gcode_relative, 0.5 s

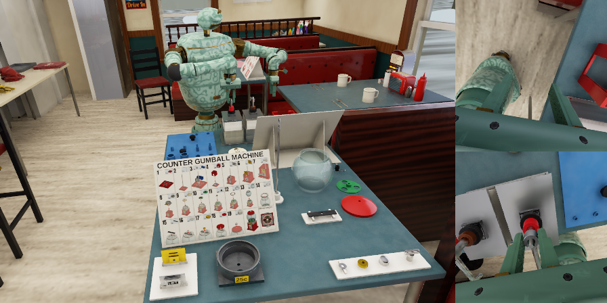R 473 -115 229, 0 0 -100, -49 -87 0, 21. L 413 265 179, 0 0 -100, 87 -49 0, 56. Base. Camera 1827 -1095 778, -73 51 -46, 59 81 -4

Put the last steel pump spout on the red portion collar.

T1 G91 G1 X0.1 Y0.1 Z1.3 A0.0 B0.0 C0.0 S33.9
